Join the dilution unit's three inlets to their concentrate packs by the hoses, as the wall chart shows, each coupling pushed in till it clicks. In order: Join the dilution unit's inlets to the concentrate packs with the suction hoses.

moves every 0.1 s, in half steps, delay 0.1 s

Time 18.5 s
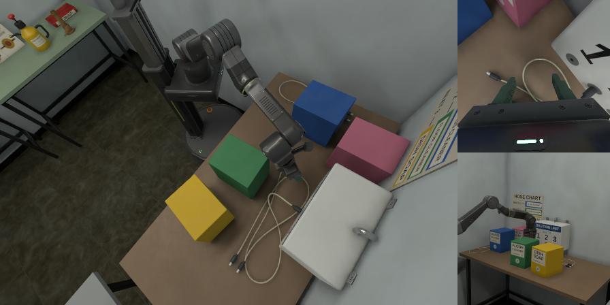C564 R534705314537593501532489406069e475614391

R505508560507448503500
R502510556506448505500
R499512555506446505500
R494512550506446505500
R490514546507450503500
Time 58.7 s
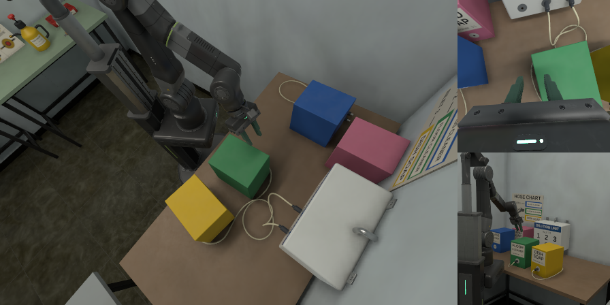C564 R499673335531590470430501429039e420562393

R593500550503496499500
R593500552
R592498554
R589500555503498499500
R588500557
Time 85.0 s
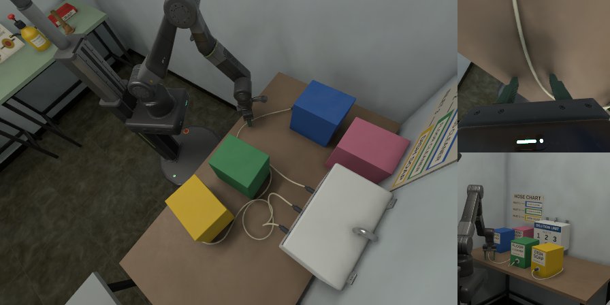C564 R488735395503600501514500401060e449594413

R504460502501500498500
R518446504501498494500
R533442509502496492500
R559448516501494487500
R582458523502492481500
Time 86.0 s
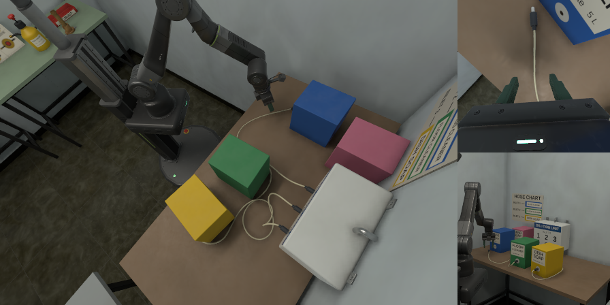C564 R518716404523597506525500403060e445590417

R600482527506490478500
R586492525505492480500
R568506519506492483500
R547524513505494489500
R526538506503498493500
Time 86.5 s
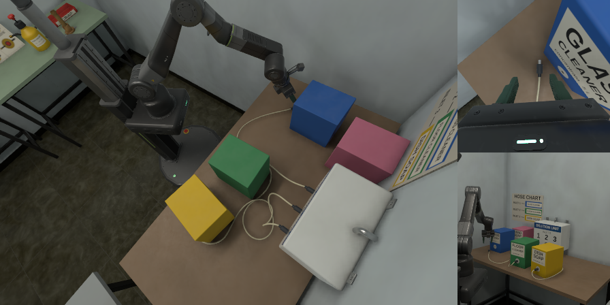C564 R542714411538591513533500406060e453597418

R510538502
R502530501
R497516501
R497504501
hold
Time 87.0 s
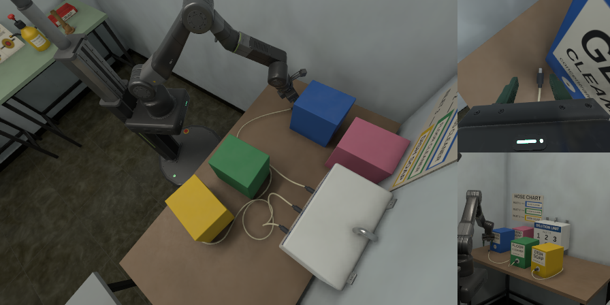C564 R546723412541590515534500406060e458604418

hold
R500516500500510500500
R501532503500520500500
R499540502498518499500
R498536499499510497500
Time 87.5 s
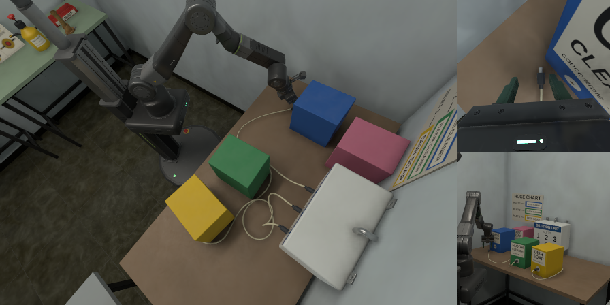C564 R547727412542590511525500403060e459606419

R497530501
R499522502500502500500
R500516500
R498514499
R498510499
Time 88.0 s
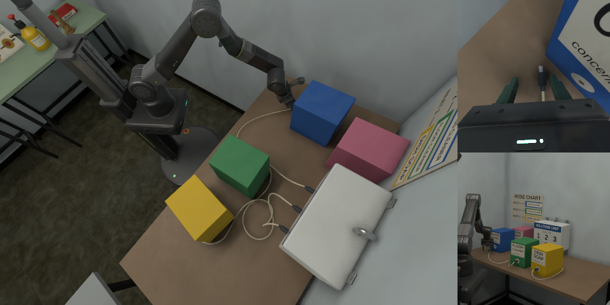C564 R547735412543590510522500402060e463610420

R498508499
R498506499
R498506499
hold
hold
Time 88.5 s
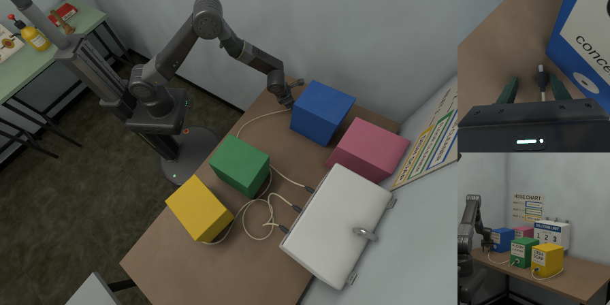C564 R547736412543590510522500402060e464612420

R498504499500500500460
R498504499500500500460
R498504499500500500460
R498504499500500500460
R497504501500500500471
R498504504
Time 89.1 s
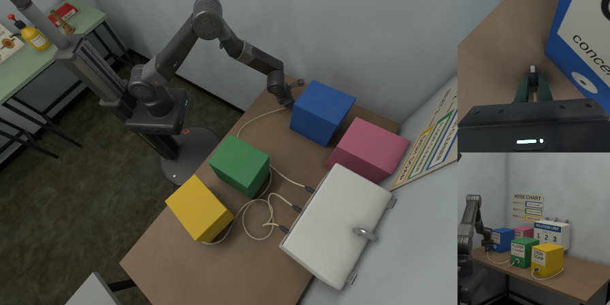C564 R547736412543590510522500402016e464612420

R498492504
R496472503500502500500
R493452501500510500500
R485444499500518500500
R477450498500532500500
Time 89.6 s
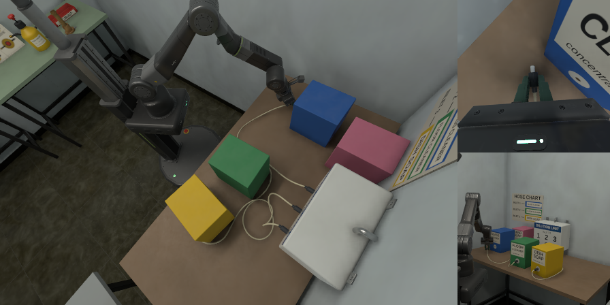C564 R546730412543590508517500401016e461608421

R471462495500546500500
R468474494500552500500
R468478494500556500500
R467482491501556498500
R469484490499556497500
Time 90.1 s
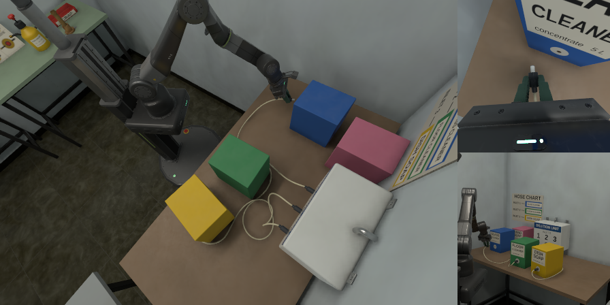C564 R538722411542590488473500404016e454600425

R476492486499550497500
R488500483499540497500
R504510478500530500500
R518522471500518500500
R524526472500510500500
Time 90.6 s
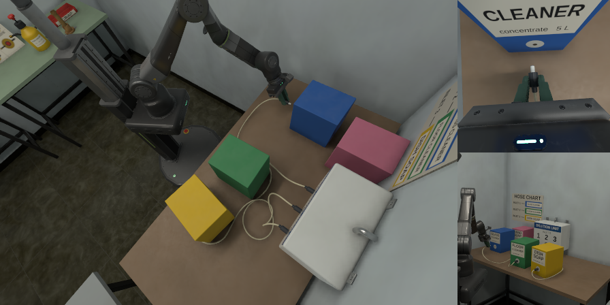C564 R535722406535589473439500420016e454600427

R521522479
R513512486
hold
hold
hold
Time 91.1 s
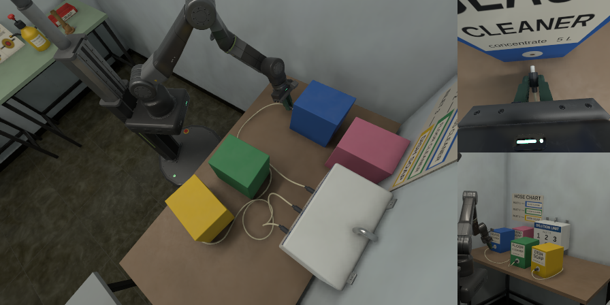C564 R539726402535589472437500422016e459605425

hold
R506498492
R511498485
R514498484
R512498488
R510498489
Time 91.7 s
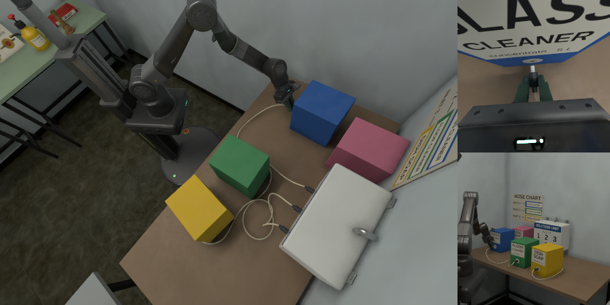C564 R542726400535589472437500422016e460606424

R509498491
R510498489
R512498488
R518498484
R525498481499500497500
